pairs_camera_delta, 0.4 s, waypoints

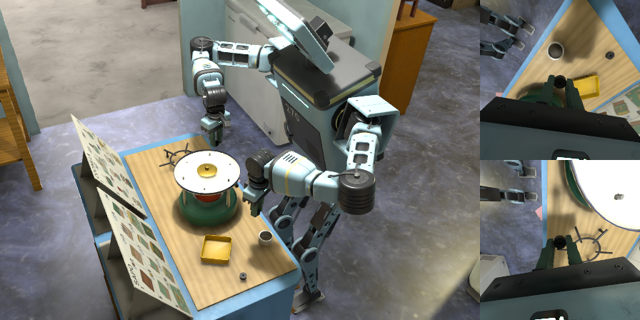R -94 -72 1757, -2 77 64, -71 44 -55, 23. L 55 168 1488, -3 77 64, -58 51 -64, 22. Base. Camera 1247, 2 -77 -64

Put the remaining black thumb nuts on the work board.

R: position x=+3 y=+25 z=+43 rotation rx=-1.1 ry=+36.7 rz=+30.6 grip=-22 | L: position x=+28 y=+56 z=-1 rotation rx=-1.4 ry=+37.3 rz=+31.0 grip=-22
